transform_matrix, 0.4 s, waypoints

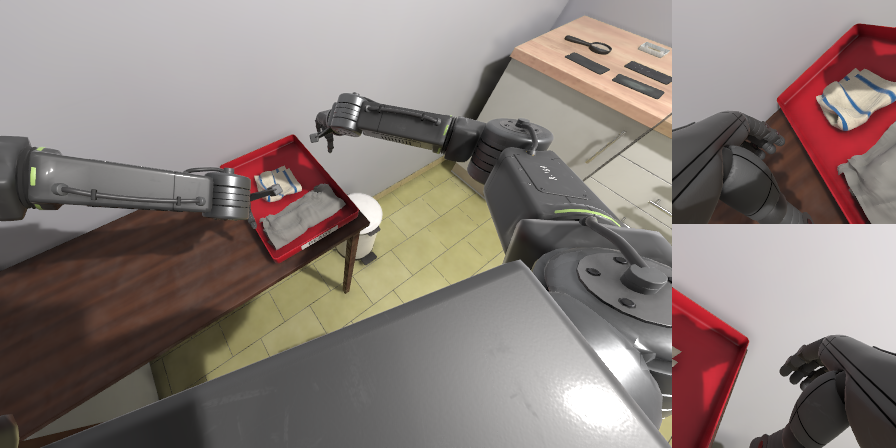R 655 -188 143, 17 1 -98, 98 3 17, 62, tips 12 2 104, 18 76 105, 3 77 105, -10 77 102, -23 78 91. L 493 67 141, 2 0 -100, -97 -24 -2, 81, tips 13 8 104, 18 -86 105, 3 -87 105, -11 -87 102, -24 -86 87. Base. Camera 117 -23 629, 47 -17 -86, -34 -94 0
right matrix: -0.032 0.984 0.173 0.655 0.999 0.031 0.011 -0.188 0.006 0.174 -0.985 0.143; gripper: 0.062; thumb: 0.012 0.002 0.104; index: 0.018 0.076 0.105; middle: 0.003 0.077 0.105; ring: -0.010 0.077 0.102; little: -0.023 0.078 0.091
left matrix: 0.235 -0.972 0.020 0.493 -0.972 -0.235 -0.001 0.067 0.006 -0.020 -1.000 0.141; gripper: 0.081; thumb: 0.013 0.008 0.104; index: 0.018 -0.086 0.105; middle: 0.003 -0.087 0.105; ring: -0.011 -0.087 0.102; little: -0.024 -0.086 0.087
base: 0.000 0.000 0.000

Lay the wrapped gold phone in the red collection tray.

right matrix: -0.032 0.984 0.173 0.655 0.999 0.031 0.011 -0.189 0.005 0.174 -0.985 0.142; ring: -0.011 0.076 0.102
left matrix: 0.237 -0.971 0.017 0.493 -0.972 -0.237 0.004 0.070 0.000 -0.017 -1.000 0.142; thumb: 0.013 0.009 0.104; little: -0.024 -0.085 0.087
